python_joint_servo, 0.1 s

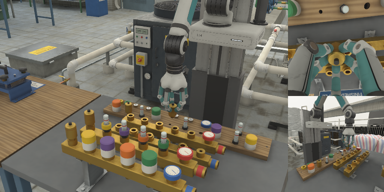R joints 0 43 102 1 36 -30, 598 6 161, 0 0 -100, 86 50 0, 28, tips 0 -22 147, 22 -7 147, 13 19 146, -13 18 146, -20 -6 147. Torso joints 868. Base. Camera 1520 390 712, -78 -43 -45, -49 87 0
arm.servo_j([-0.007, 0.743, 1.773, 0.010, 0.624, -0.530])
arm.gripper.move(0.028)
arm.move_thumb(0.000, -0.022, 0.147)
arm.move_index(0.022, -0.007, 0.147)
arm.move_middle(0.013, 0.019, 0.146)
arm.move_ring(-0.013, 0.018, 0.146)
arm.move_little(-0.020, -0.006, 0.147)
torso.move(0.868)
base.move(0.000, 0.000, 0.000)

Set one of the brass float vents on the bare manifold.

arm.servo_j([0.067, 0.792, 1.650, 0.003, 0.695, -0.599])
arm.gripper.move(0.014)
arm.move_thumb(0.000, -0.012, 0.142)
arm.move_index(0.006, -0.002, 0.139)
arm.move_middle(0.005, 0.006, 0.139)
arm.move_ring(-0.004, 0.006, 0.139)
arm.move_little(-0.007, -0.002, 0.139)
